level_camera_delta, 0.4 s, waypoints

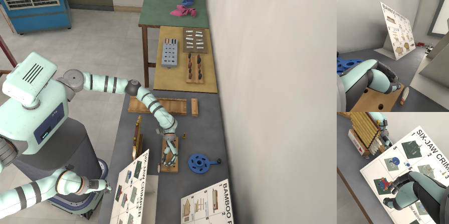R -232 941 321, 0 100 1, 98 0 18, 20, tips 12 23 104, 18 56 105, 3 56 105. L 31 1023 488, -49 59 -65, -80 0 60, 5, tips 13 -31 105, 17 -48 106, 4 -49 105. Base. Camera 1063, 4 78 62, 100 -5 0

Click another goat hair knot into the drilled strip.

R500500499500500500499t500499500i500501500m499499500 L490450500501500501495t501486496i499508497m500504498 B500500500
